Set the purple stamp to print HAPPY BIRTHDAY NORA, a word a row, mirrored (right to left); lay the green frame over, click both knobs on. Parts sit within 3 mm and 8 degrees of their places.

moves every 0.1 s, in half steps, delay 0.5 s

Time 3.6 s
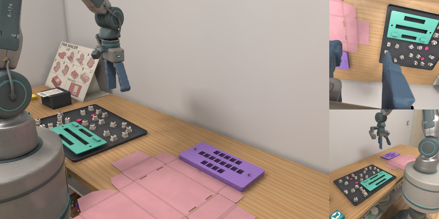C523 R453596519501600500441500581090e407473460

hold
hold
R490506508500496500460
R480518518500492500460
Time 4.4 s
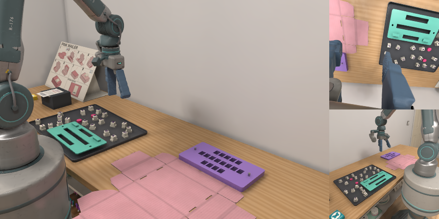C523 R453601520501600500440500580090e406479459

R440570565502450501500
R440570565502446501500
R441572563502446501500
R442574562503448502500
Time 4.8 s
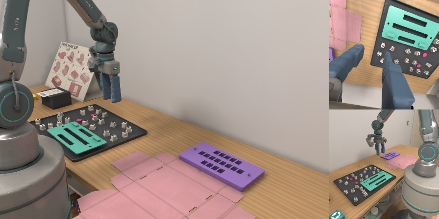C523 R444611529501600499426501568040e408482469

R445574557503456502500
R453570550502464501500
R467556533502474501500
R482542519502486501500
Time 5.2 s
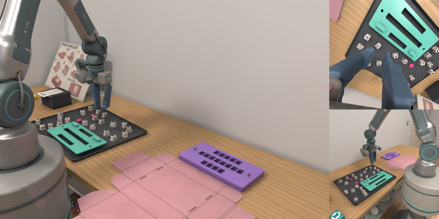C523 R431627544501600499406501535025e408490487

R493526507502494501500
R497514500
R500504497503500500500
hold
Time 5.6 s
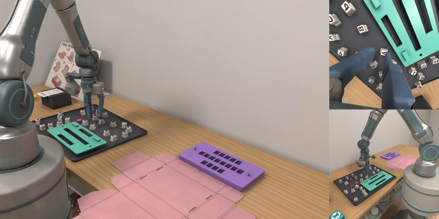C523 R421642555500600499400500508025e407499502

hold
hold
hold
hold
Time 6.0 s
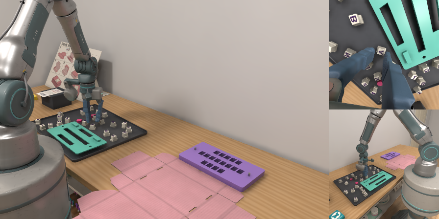C523 R420646556500600500400500505025e407502505

hold
R501496496
hold
hold
R500496497
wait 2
R497500500
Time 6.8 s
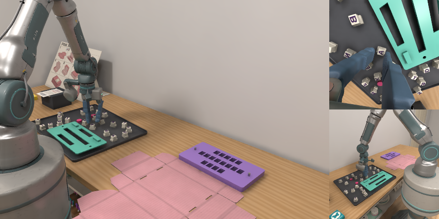C523 R420646555500600500400500505025e407502505

R498504503
R498508503
R498512499
R500514497
R500514497
R501510498
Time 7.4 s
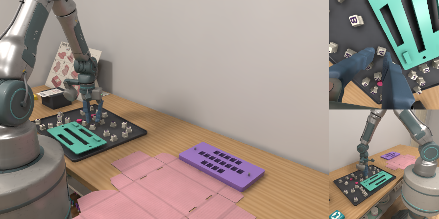C523 R420646556500600500400500505025e407502505

R500506497
hold
R500500497
R498498499500500500475
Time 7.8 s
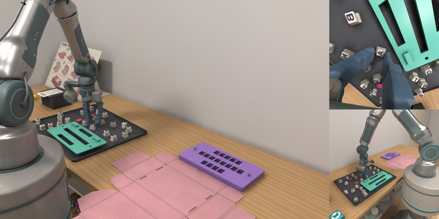C523 R419650556500600500400500505025e407504507

hold
hold
hold
hold
